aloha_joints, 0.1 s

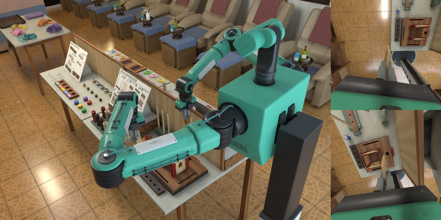R joints 100 18 -115 107 -87 67 -84, 499 -18 1197, 0 0 -100, -17 -99 0, 5. L joints 93 75 -89 124 93 -92 32, 453 366 1311, 0 0 -100, -29 -96 0, 6. Torso joints 939. Base. Camera -432 914 2166, 63 -53 -57, -68 -73 -7
[1.617, 1.312, -1.557, 2.168, 1.615, -1.611, 0.563, 0.05, 1.739, 0.314, -2.008, 1.864, -1.524, 1.161, -1.467, 0.05, 0.939, 0.000, 0.000, 0.000]

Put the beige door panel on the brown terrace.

[1.622, 1.312, -1.553, 2.168, 1.622, -1.617, 0.562, 0.00, 1.687, 0.190, -2.016, 1.750, -1.539, 1.139, -1.460, 0.00, 0.936, 0.000, 0.000, 0.000]
